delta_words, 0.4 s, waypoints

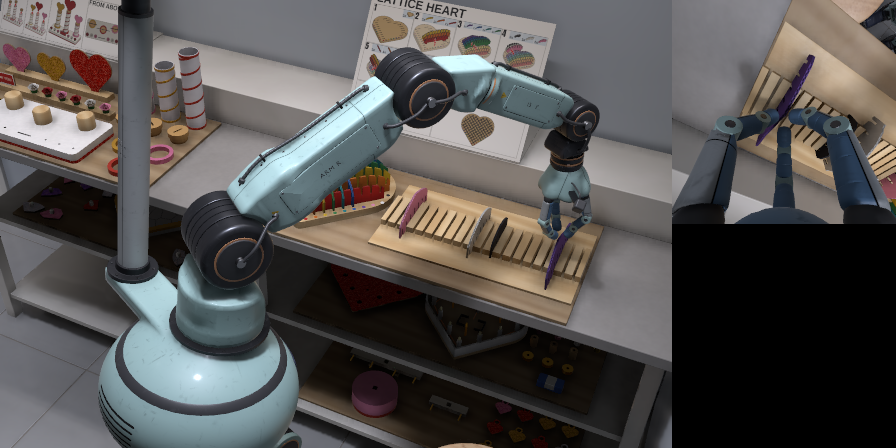R 439 1019 1298, 8 100 -4, -90 9 43, 15, tips 0 -16 147, 13 7 146, -13 8 147. Base. Camera 1906, 0 61 79, 100 0 0

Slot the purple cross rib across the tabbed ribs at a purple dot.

R down 30 near 1 cw 1 open 1t500500500i500500500m500500500 B500500500
